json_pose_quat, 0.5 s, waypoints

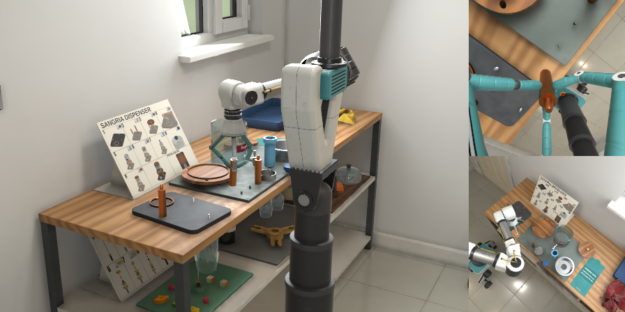R 399 -281 111, 0 0 -100, -100 -4 0, 19, tips 0 -15 165, 14 8 166, -14 8 166. Base. Camera -539 1436 846, 45 -83 -32, -88 -48 -1
{"arm": {"position": [0.399, -0.281, 0.111], "rotation": [0.001, 0.720, -0.694, 0.000], "gripper": 0.019, "thumb": [0.000, -0.015, 0.165], "index": [0.014, 0.008, 0.166], "middle": [-0.014, 0.008, 0.166]}, "base": [0.000, 0.000, 0.000]}

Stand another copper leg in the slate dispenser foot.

{"arm": {"position": [0.397, -0.151, 0.126], "rotation": [0.000, 0.949, -0.315, -0.001], "gripper": 0.005, "thumb": [0.000, -0.004, 0.159], "index": [0.000, 0.000, 0.158], "middle": [0.001, -0.001, 0.158]}}
